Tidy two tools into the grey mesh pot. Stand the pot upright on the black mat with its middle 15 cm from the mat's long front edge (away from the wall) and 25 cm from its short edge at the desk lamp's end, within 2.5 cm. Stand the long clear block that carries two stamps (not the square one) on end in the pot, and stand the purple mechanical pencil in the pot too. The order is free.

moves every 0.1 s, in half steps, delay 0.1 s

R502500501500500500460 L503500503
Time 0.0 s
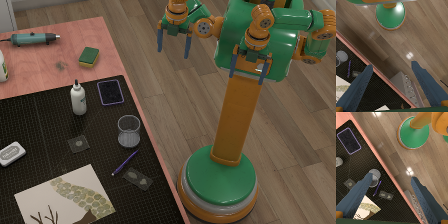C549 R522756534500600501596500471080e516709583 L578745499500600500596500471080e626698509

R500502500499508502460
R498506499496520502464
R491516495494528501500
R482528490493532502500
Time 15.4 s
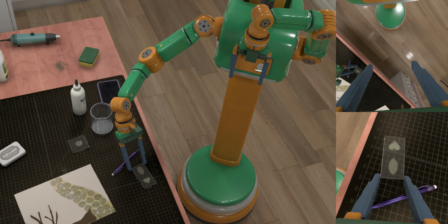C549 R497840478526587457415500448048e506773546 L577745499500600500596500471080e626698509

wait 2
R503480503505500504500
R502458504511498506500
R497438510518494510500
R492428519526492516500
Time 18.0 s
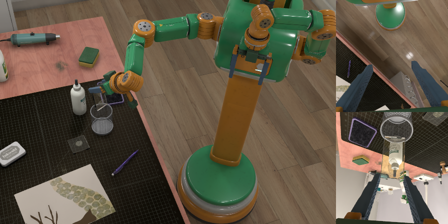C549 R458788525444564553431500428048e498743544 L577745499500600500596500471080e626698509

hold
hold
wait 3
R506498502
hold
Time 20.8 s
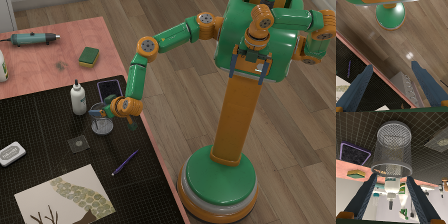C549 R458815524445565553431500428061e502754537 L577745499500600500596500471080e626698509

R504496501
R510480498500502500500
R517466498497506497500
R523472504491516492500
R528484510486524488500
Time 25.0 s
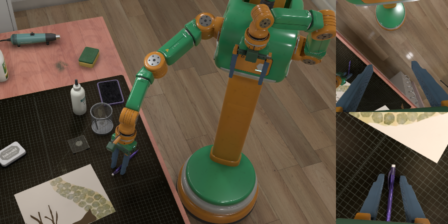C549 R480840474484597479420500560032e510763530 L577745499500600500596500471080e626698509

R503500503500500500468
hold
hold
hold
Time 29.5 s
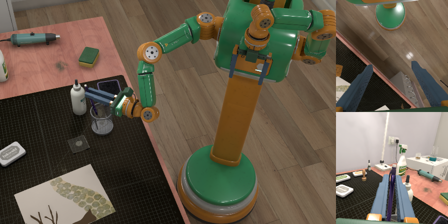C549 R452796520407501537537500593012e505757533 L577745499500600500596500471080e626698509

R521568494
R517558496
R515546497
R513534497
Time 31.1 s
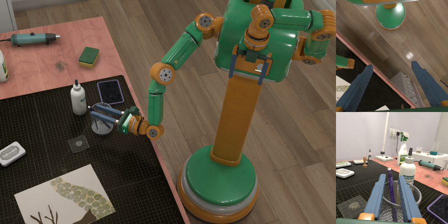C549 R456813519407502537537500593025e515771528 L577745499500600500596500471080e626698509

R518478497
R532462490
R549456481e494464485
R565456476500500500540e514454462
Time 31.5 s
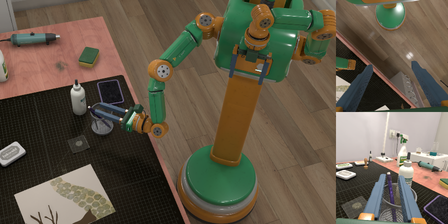C549 R461807517407502537537500593025e513767527 L577745499500600500596500471080e626698509

R562460479500500500540e528450451
R548464486500502503540e532460459
R528478495500502503523e522478477
Re508498491
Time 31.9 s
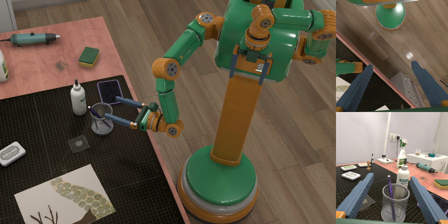C549 R472799512407502536536500593080e518756518 L578745499500600500596500471080e626697509

hold
hold
hold
hold
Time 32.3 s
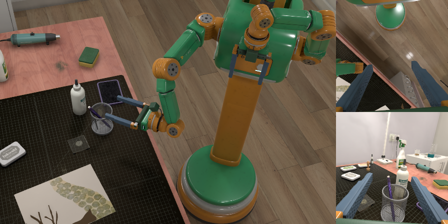C549 R472799512407502537537500593080e518757518 L577745499500600500596500471080e626698509

hold
hold
hold
hold
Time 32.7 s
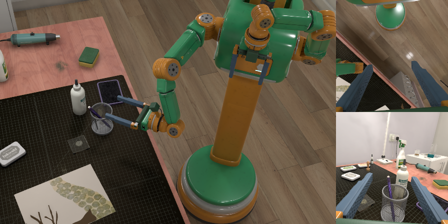C549 R472799512407501537537500593080e518757518 L577745499500600500596500471080e626698509

hold
hold
hold
hold
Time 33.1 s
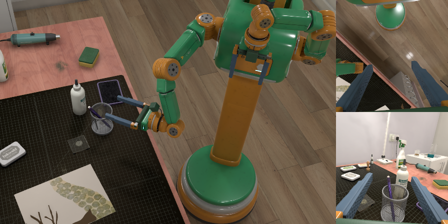C549 R472799512407501537537500593080e518757518 L577745499500600500596500471080e626698509

done
